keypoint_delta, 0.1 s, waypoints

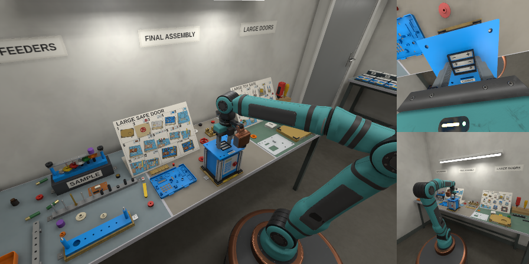R 130 591 766, 0 100 0, 83 0 55, 55. Base. Camera 771, 1 56 83, 100 -1 0

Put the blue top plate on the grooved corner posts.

R499516500511501505494500494
